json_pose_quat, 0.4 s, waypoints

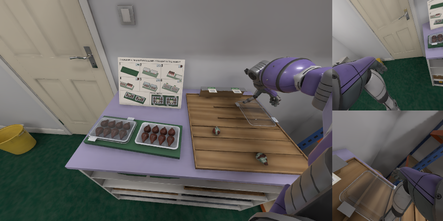R 291 -762 872, 0 1 -100, -57 -82 -1, 96, tips 15 -31 112, 21 124 112, 4 125 113, -12 125 110. L 350 471 1112, 0 0 -100, -100 0 0, 96, tips 15 12 123, 21 -106 124, 4 -106 125, -13 -107 122. Base. Head -34 42. Camera 166 -47 1282, 61 -42 -68, -56 -83 0
{"right": {"position": [0.291, -0.762, 0.872], "rotation": [0.006, -0.954, 0.299, 0.001], "gripper": 0.096, "thumb": [0.015, -0.031, 0.112], "index": [0.021, 0.124, 0.112], "middle": [0.004, 0.125, 0.113], "ring": [-0.012, 0.125, 0.110]}, "left": {"position": [0.350, 0.471, 1.112], "rotation": [0.001, -0.708, 0.707, -0.003], "gripper": 0.096, "thumb": [0.015, 0.012, 0.123], "index": [0.021, -0.106, 0.124], "middle": [0.004, -0.106, 0.125], "ring": [-0.013, -0.107, 0.122]}, "base": [0.000, 0.000, 0.000], "head": [-0.600, 0.741]}

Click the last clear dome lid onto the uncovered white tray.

{"right": {"position": [0.283, -0.779, 0.871], "rotation": [0.002, -0.946, 0.324, 0.002], "ring": [-0.013, 0.125, 0.110]}, "left": {"position": [0.349, 0.471, 1.112], "rotation": [0.000, -0.707, 0.707, 0.000]}, "head": [-0.598, 0.741]}
